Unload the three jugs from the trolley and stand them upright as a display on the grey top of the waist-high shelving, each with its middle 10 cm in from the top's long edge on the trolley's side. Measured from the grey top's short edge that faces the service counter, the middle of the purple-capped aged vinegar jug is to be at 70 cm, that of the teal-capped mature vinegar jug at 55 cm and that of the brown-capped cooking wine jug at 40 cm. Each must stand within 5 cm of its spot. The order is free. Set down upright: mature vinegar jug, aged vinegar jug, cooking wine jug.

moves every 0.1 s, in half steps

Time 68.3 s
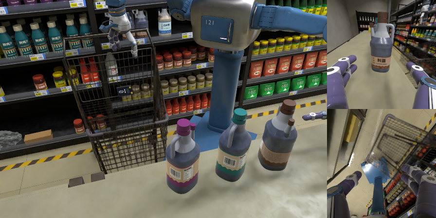C537 R460601484505599512425496566090t500446645i512552646m488553646e498529552 L615630395402515489489502599112t500565645i512436646m488436646e657580473

hold
hold
L504496509
hold
hold
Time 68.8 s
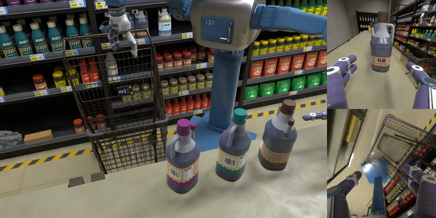C537 R460601484505599512425496566090t500446645i512552646m488553646e498529552 L615630395402515489489502599112t500565645i512436646m488436646e657581473

L502494510
hold
hold
hold
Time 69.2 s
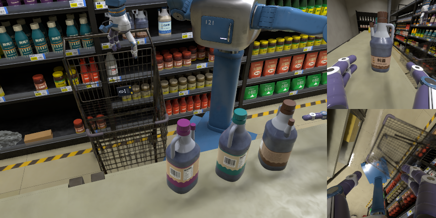C537 R460601484505599512425496566090t500446645i512552646m488553646e498529552 L615630395402515489489502599112t500565645i512436646m488436646e657581473

hold
